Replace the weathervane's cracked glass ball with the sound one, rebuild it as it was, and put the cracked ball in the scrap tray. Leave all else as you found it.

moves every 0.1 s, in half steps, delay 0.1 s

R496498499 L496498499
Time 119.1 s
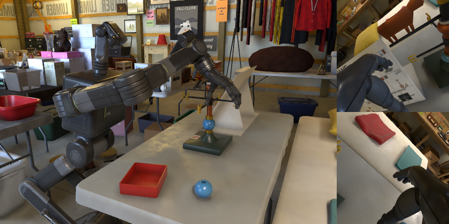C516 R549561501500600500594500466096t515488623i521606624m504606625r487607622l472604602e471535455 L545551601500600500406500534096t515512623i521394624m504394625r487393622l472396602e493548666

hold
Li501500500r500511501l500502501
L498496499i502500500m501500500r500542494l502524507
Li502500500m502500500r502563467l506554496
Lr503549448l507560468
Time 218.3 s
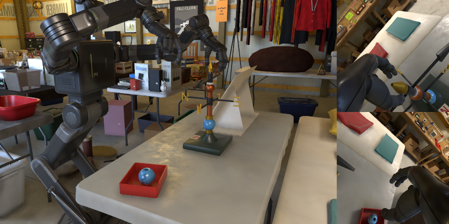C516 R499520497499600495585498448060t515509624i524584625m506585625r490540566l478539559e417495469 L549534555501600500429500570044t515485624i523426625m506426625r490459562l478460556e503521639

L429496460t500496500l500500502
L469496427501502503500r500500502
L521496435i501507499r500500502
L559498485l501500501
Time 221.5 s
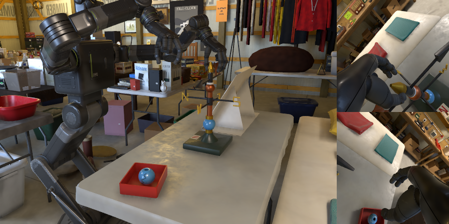C516 R499519498499600494585498448060t515509624i524584625m506585625r490540566l478539559e417495469 L549534555500600500429500570042t516482625i524426625m506425625r490460566l478461560e503521639

L428498457t499499500e499498480
L468496423t501500500e496486441
L520496433i501509499
L557496484i500502500
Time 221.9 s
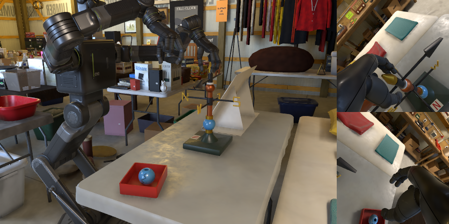C516 R499520498498600494585498448060t515509624i524584625m506585625r490540566l478539559e416494469 L542534549500600500429500570041t515480624i524425626m506424625r490460566l478461560e503519632

L557498537
L521498571i500499500
L481500576t492495500
L440500519
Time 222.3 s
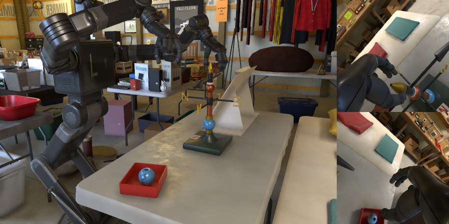C516 R499520498499600494585498448060t515509624i524584625m506585625r490540566l478539559e417494469 L549534555500600500429500570041t516482624i524426625m506425625r490460566l478461560e503521639

L425498460t499499500
L437496445
Li501509499
Li500502500m501508499
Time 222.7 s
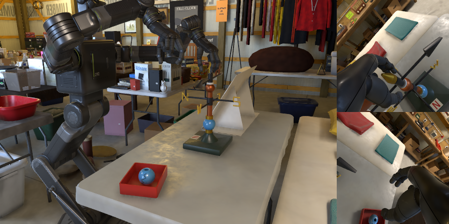C516 R499520498498600494585498448060t515509624i524584625m506585625r490540566l478539559e416494469 L539534552500600500429500570043t514480624i524425625m506420626r490460566l478461560e503522637

Lm500508499
Lm499508499
R499498502 L511500487m499508498
L541500464m499509498
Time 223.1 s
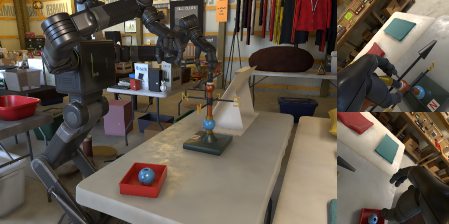C516 R499519498499600494585498448060t515509624i524584625m506585625r490540566l478539559e416494469 L538534552500600500429500570041t514480624i524426625m507423626r490460566l478461560e503521636

L561500473
L565498513m500499500e499484491
L540498555m500496501
L499498580m500496501
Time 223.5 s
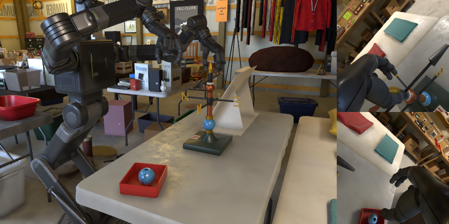C516 R498520497499600495585498448060t515509624i524584625m506585625r490540566l478539559e417495469 L549534549499600500429499571044t522487625i524426625m506429624r490460566l478461560e503519633

L456498552t494493499
L428498489t499499500m500499500
L448496439
L496498422t501501500i501509499
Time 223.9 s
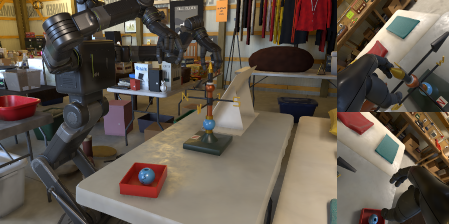C516 R500519499498600494585498448060t515509624i524584625m506585625r490540566l478539559e417495469 L542534555501600500428501570045t514480624i523419626m505423626r490460566l478461560e503521637

L540496455t501500500
L562498512i500501500
L541498557
L502498584i500499500e506512572
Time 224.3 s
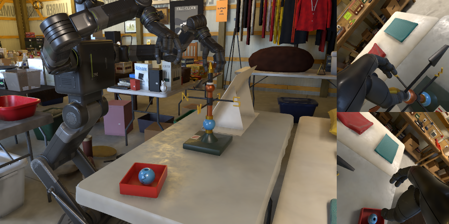C516 R498519497499600495585498448060t515509624i524584625m506585625r490540566l478539559e416494469 L548534549499600500429499571045t522486625i524426625m506426625r490460566l478461560e503520633

L460500553t493494499e504514561
L426500486t498498500e500502511
L446498436t500499500e498492459
L494496421t501500500i501508500e495486426
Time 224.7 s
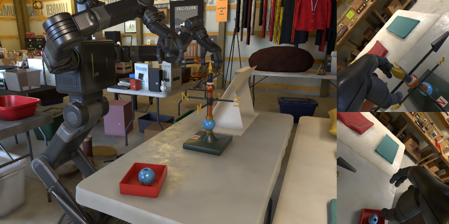C516 R500520499498600494585498448060t515509624i524584625m506585625r490540566l478539559e417495469 L542534555501600499428501570045t514480624i523419625m505423626r490460566l478461560e503520638

L542496455e494484445
L562496512i500501500e498490489
L541498557
L500500583t494497500
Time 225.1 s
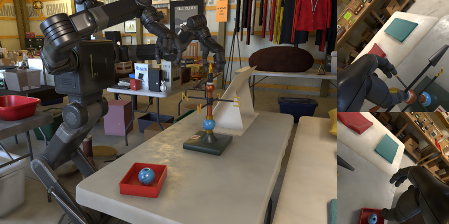C516 R498520497499600495585498448060t515509624i524584625m506585625r490540566l478539559e417495469 L548534549499600500429499571045t522486625i523426625m506426625r490460566l478461560e503519633

L460500553t492494499
L428498487t498498500
L446496436t501500500
L493496419
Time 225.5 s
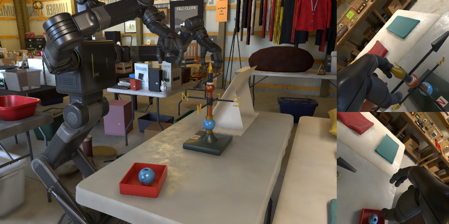C516 R500519499498600494585498448060t515509624i524584625m506585625r490540566l478539559e417495469 L543534555501600499428501570045t514480624i523418626m506423626r490460566l478461560e503521637

L540496455i501504500
L564498512
L540498559
L500500583t494497500
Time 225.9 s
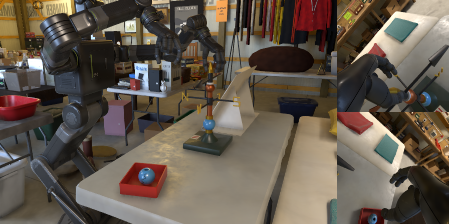C516 R498519497499600495585498448060t515509624i524584625m506585625r490540566l478539559e417495469 L548534549499600500429499571045t522486625i524426625m506426625r490460566l478461560e503519633

L460500553t493494499
L429498485t498498500e500502506
L446496436t500499500
L492496421t501500500i501508499
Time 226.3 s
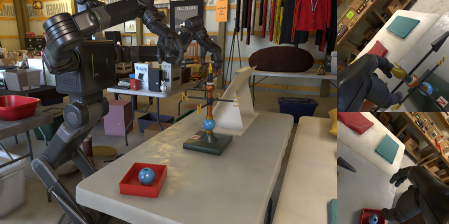C516 R500519499498600494585498448060t515509624i524584625m506585625r490540566l478539559e417494469 L543534555500600499428501570044t514480624i524419626m506423626r490460566l478461560e503520637

L541498457
L563498514
L543498558i500499500
L500498583t494497500
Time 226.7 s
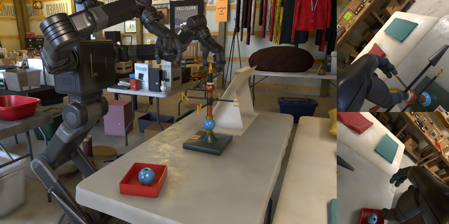C516 R498519497499600495585498448060t515509624i524584625m506585625r490540566l478539559e417494469 L548534549499600500429499571045t523486625i524427625m506426625r490460566l478461560e503519633

L460498553t492494499
L426498486t498498500
L446496436t501500500
L494498421i501509500e495482430
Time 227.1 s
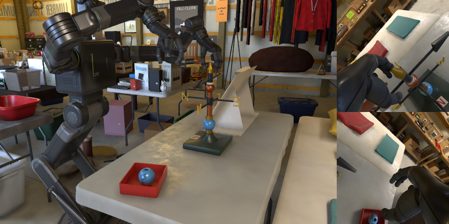C516 R500520499498600494585498448060t515509624i524584625m506585625r490540566l478539559e417494469 L542534556501600500428501570045t514480624i523418626m505424625r490460566l478461560e503521637

L538496452e494480447
L562496512i500501500e498488487
L541498557e504500536
L500500583t494497500
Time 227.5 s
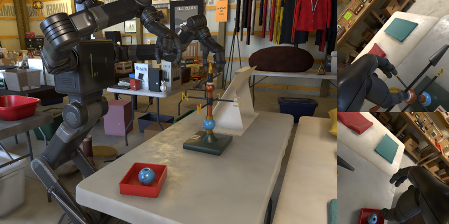C516 R498520497499600495585498448060t515509624i524584625m506585625r490540566l478539559e416495469 L548534548499600500429499571043t524484625i524426625m506426625r490460566l478461560e503519633

L463498557t490495499
L429498485t498498500
L446498449500494500500
L491496454500482500500t501500500i501506499
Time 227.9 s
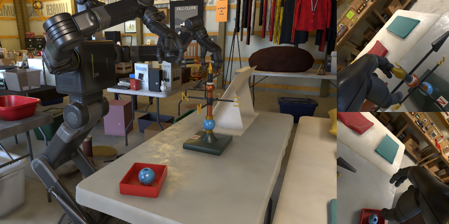C516 R500519499498600494585498448060t515509624i524584625m506585625r490540566l478539559e417495469 L543534556501600499428501569044t514480624i522418626m506425625r490460566l478461560e503521638

L523496483502470501500i501508500
L523496500500464500500i500502500
L509498505500464500500i500499500
L504500506500464500500
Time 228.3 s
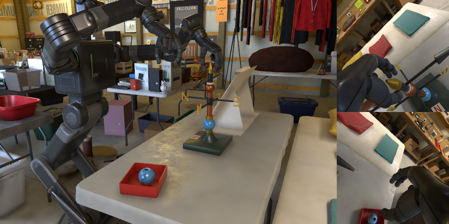C516 R498519497499600494585498448060t515509624i524584625m506585625r490540566l478539559e416495469 L545534552500600500415500552039t515480624i524427625m506426625r490460566l478461560e503519633

L501498503500464500500i500499500
L497498501500464500500
L496496501501472498500
hold
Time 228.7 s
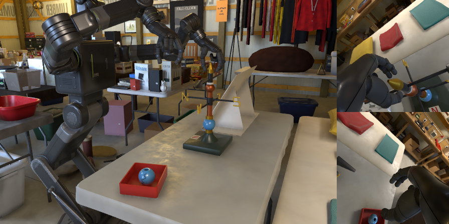C516 R499520498499600494585498448060t515509624i524584625m506585625r490540566l478539559e417495469 L546534552500600500404500529040t515480624i524426625m506426625r490460566l478461560e502517629

L499496502500496500500
L499498504
hold
Lt500498500i500502500m500502500
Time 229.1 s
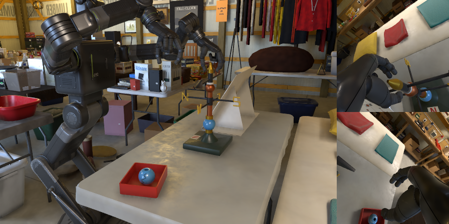C516 R499519498499600494585498448060t515509624i524584625m506585625r490540566l478539559e417495469 L546534552500600500403500525040t515480624i524426625m506426625r490460566l478461560e502517629

L497498501t500492500i500508500m500508500
L498498499t500489500i500512500m500511500
Lt500489500i500512500m500512500
Lt500499500i500501500m500501500
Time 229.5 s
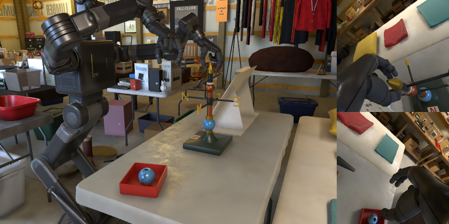C516 R499519498499600494585498448060t515509624i524584625m506585625r490540566l478539559e417495469 L546534552500600500403500526023t515473625i524435625m506435625r490460566l478461560e502517628

L499498502t501489496i499502498m500502498r500499498l501499498
L499500502500502500500t503476491i498508496m500508495r500500497
L499498502500516500500t504468486i498513495m499513493l501500497
L499496502498530499500t503470487r500500497l501500497
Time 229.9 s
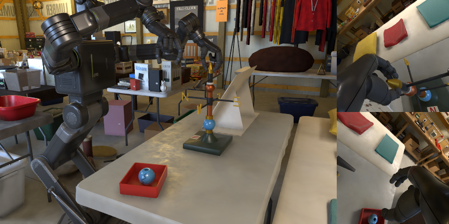C516 R499519498499600494585498448060t515509624i524584625m506585625r490540566l478539559e417495469 L545534552500600501404500527018t515470624i523438624m506437624r490460564l479461558e502517629

L501496503498538499500t503469487i499514495m499514494r500500497e503504527
L501496503498538499500r500500497l500500498
L502496501500538500500m500513495r500500497l500500498
L500496500500536500500t499469486l500500498
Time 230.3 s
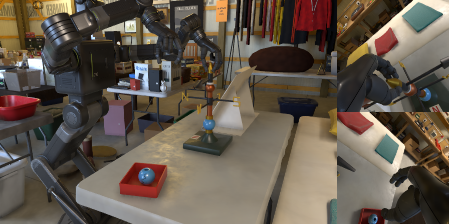C516 R499519498499600494585498448060t515509624i524584625m506585625r490540566l478539559e417495469 L545534552500600500414500551015t519469624i524439624m505439623r490460560l479461555e503519633

L498496499498534499500m500511495r500499497l500499498
L498496499498532499500t496469486l500499498
L498496499500528500500
L498496499500526500500t494470487i497514495r500499499l500499499
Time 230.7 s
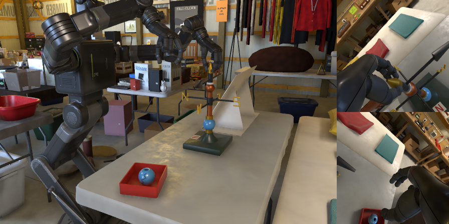C516 R499519498499600494585498448060t515509624i524584625m506585625r490540566l478539559e417495469 L545534552500600500427500569015t521469623i524439624m505440623r490459557l478460552e503520635

L498496499498520499500
L498496499498514499500
L498496499500510500500t492470487m501510496r500499499l500499499
L498496499500510500500
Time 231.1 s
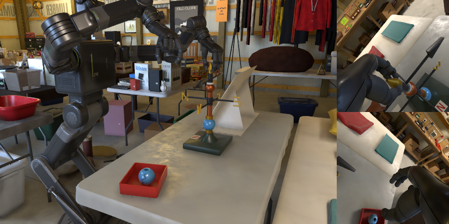C516 R499519498499600494585498448060t515509624i524584625m506585625r490540566l478539559e417495469 L545534552500600500436500577015t521469623i523438624m504440623r490458557l478459551e503521635

L498496499500510500500
L498496499500510500500t491470487m501510495r499499500
L498496499500512500500
L498496499498512499500
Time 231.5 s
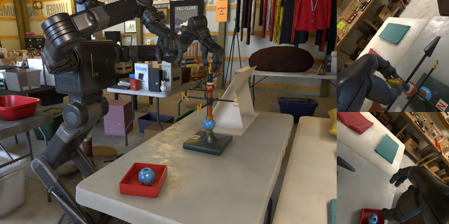C516 R499519498499600494585498448060t515509624i524584625m506585625r490540566l478539559e417495469 L545534552500600501440500580015t521469623i523438624m505440624r490457556l478458551e503521635

L498496499498510499500t489470486
L497498501500500500500
hold
Lt488470486
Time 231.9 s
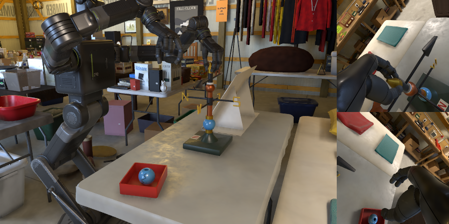C516 R499519498499600494585498448060t515509624i524584625m506585625r490540566l478539559e417495469 L545534552500600500441500581015t521469623i523438624m506439624r489457556l478458551e503521635

hold
hold
Lt487470486
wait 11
L499496502t494485495i499507498m500505498
Lt501500500i500501500m500501500
Lt500501500i500499500m500499500
Lt499501500i500498500m500498500
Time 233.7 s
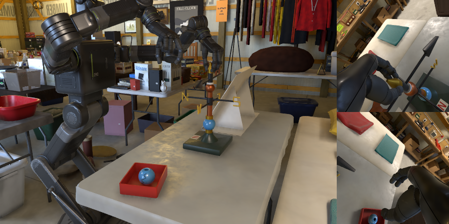C516 R499520498499600494585498448060t515509624i524584625m506585625r490540566l478539559e417495469 L546534552500600500442500581018t522471624i523437625m505439624r489457556l478458551e503521635

Lt498501500i500498500m500497500
L497494503t498502500i500497500m500497500
L499482504t496509500i500491501m500491501r500502503l501502503
L499468504t495515500i500485501m500486501r501503504l500501503
L498446506t496516500i500483500m501483500r500500505l501502506
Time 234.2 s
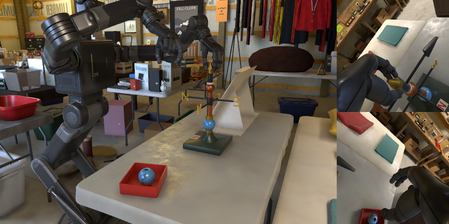C516 R499519498499600494585498448060t515509624i524584625m506585625r490540566l478539559e417495469 L546532552500600500442500582032t519477624i523430625m505431625r490459558l478459552e503519635

L498430512i500489500m501488500r500500504l500501504
L499434532
L499450555r500500502l500500502
L503466586m500499500r500500502
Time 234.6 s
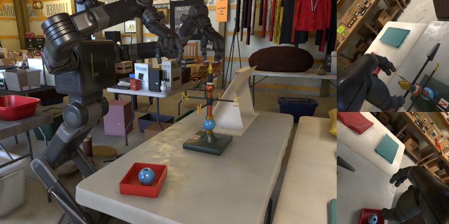C516 R499519497499600494585498448060t515509624i524584625m506585625r490540566l478539559e417495469 L545520556500600500442500582059t516491624i523416626m506417625r490459563l478460557e503513636

L505476606r500500502l501500502
L506482619r500500502
L505482617e494500583
L503480610r500501501
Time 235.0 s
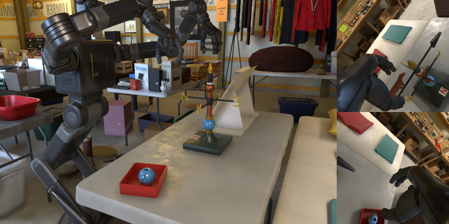C516 R499519498499600494585498448060t515509624i524584625m506585625r490540566l478539559e417495469 L547515577501600500442500582060t515491624i523416626m506416625r490459565l479460559e502514653

L501480598
L500484572
L498492546
L499496521
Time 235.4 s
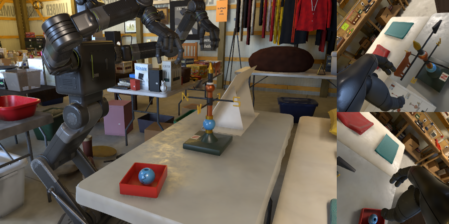C516 R499519498499600494585498448060t515509624i524584625m506585625r490540566l478539559e417495469 L547512595501600500442500582060t515491624i523416626m506416625r490460566l479460559e500514664

hold
hold
hold
hold
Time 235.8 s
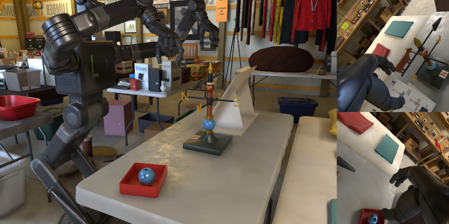C516 R499519498499600494585498448060t515509624i524584625m506585625r490540566l478539559e417495469 L548512597500600500442500582060t515491624i523416626m506416625r490460566l479460559e500514664

hold
hold
L498498499
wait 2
L496498499
hold
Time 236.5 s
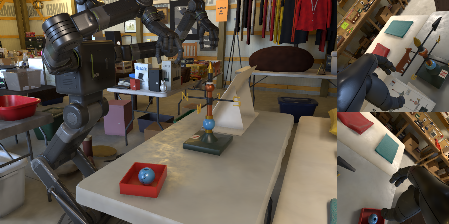C516 R499519498499600494585498448060t515509624i524584625m506585625r490540566l478539559e417495469 L547512596500600500442500582060t515491624i523416626m506416625r490460566l479460559e500514664

hold
hold
hold
hold
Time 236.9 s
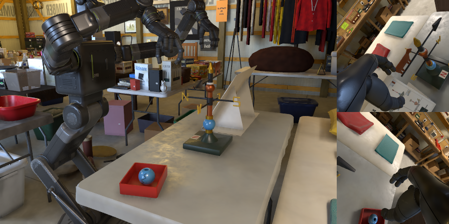C516 R499519498499600494585498448060t515509624i524584625m506585625r490540566l478539559e417495469 L547512596500600500442500582060t515491624i523416626m506416625r490460566l479460559e500514664

hold
hold
L497498501
hold
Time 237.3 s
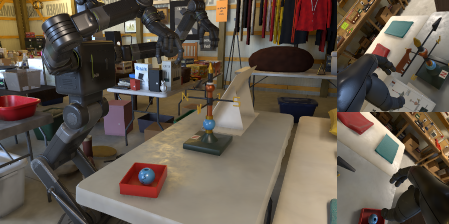C516 R499519498499600494585498448060t515509624i524584625m506585625r490540566l478539559e417495469 L547512596500600500442500582060t515491624i523416626m506416625r490460566l479460559e500514664

done
